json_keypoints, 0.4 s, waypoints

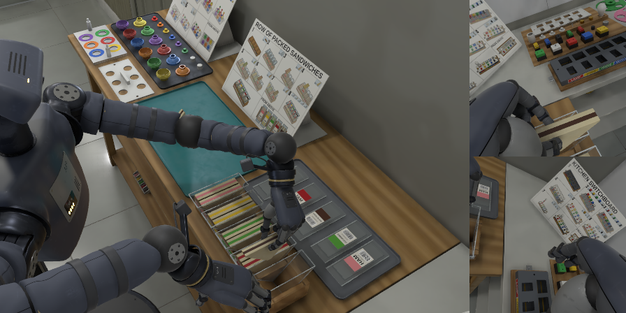R 492 -275 302, 0 0 -100, 100 0 0, 96, tips 15 -12 123, 21 106 124, 4 106 125, -13 107 122, -28 104 102. L 580 -70 199, -34 -19 -92, -50 87 0, 7, tips 15 -31 124, 16 -61 125, 7 -45 63, -10 -43 56, -22 -42 51. Base. Camera 492 -704 1111, 1 71 -71, 100 -1 0
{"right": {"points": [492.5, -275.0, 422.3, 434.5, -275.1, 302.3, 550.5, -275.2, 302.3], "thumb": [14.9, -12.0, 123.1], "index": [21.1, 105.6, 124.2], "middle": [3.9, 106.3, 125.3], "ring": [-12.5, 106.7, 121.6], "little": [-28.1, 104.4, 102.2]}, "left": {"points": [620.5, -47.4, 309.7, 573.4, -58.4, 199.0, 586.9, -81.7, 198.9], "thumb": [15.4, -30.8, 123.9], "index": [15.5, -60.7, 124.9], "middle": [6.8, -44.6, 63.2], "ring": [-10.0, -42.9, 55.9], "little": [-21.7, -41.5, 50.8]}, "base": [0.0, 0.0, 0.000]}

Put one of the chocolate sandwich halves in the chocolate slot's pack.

{"right": {"points": [492.3, -274.7, 422.5, 434.3, -274.7, 302.5, 550.3, -274.7, 302.5]}, "left": {"points": [634.8, -67.1, 286.3, 587.6, -84.5, 176.9, 597.8, -101.8, 177.1], "thumb": [15.6, -39.9, 121.2], "index": [16.8, -52.6, 122.7], "middle": [6.8, -44.6, 63.1], "ring": [-10.1, -43.1, 55.8], "little": [-21.0, -40.7, 51.4]}, "base": [0.0, 0.1, 0.000]}
